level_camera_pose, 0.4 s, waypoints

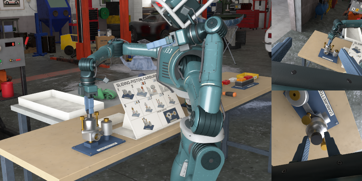R -223 476 1577, 0 100 -1, 48 -1 -87, 35. L 73 147 1244, -86 29 42, 46 7 89, 110. Base. Camera 659, -1 24 97, 100 2 0
R444619644500600499548499413035 L518537561414529542546507589110 B500500500

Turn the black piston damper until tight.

R444619644500600500571500430035
